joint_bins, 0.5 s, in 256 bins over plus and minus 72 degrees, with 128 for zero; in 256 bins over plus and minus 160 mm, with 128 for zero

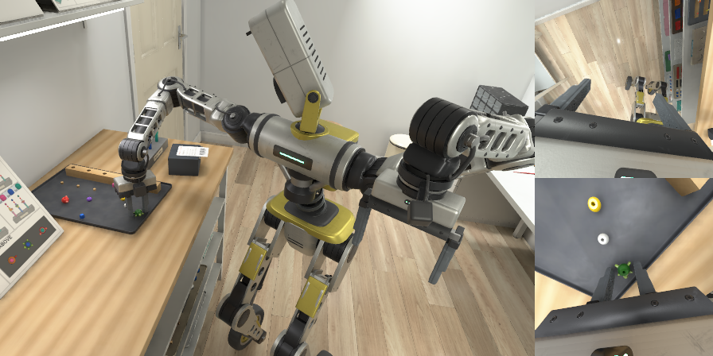R joints 45 96 -63 122 -96 73 -44, 298 -409 23, 0 0 -100, -95 31 0, 35. L joints -15 133 35 86 132 -104 21, 384 348 374, 0 0 -100, 0 -100 0, 110. Torso joints 348. Base. Camera 859 404 742, -72 -46 -52, -58 81 10

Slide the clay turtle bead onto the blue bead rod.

127 127 128 127 127 128 128 53 128 128 128 128 128 128 128 255 128 128 128 128
